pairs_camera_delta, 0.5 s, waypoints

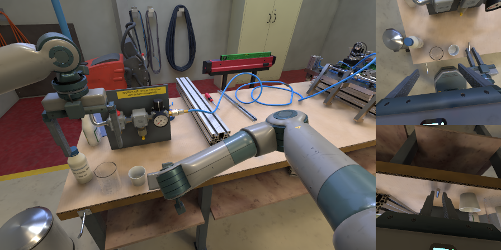R -83 189 712, -18 19 96, -97 15 -21, 26. L -268 62 534, 0 82 57, 96 -15 22, 128. Camera 586, 0 -82 -57

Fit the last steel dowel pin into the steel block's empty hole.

R: position x=+2 y=+2 z=+2 rotation rx=+0.0 ry=-0.1 rz=+0.1 | L: position x=+0 y=+0 z=+0
